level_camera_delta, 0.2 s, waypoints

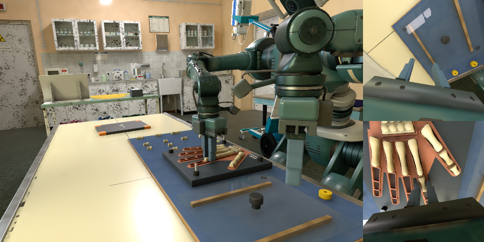R 73 256 690, 0 100 0, 53 0 -85, 16. L 174 165 362, 0 100 0, 41 0 91, 46. Base. Camera 1034, -1 21 98, 100 4 0

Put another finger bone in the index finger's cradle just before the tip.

R500497500500500500509
